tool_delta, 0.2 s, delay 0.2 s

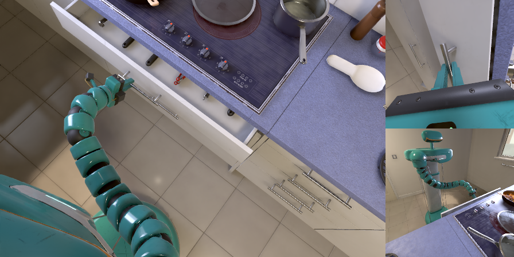R -181 1018 528, 52 56 65, 34 -83 44, 12. Camera 1054, 6 94 32, 100 -6 0

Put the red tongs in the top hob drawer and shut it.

R502547569500501500488
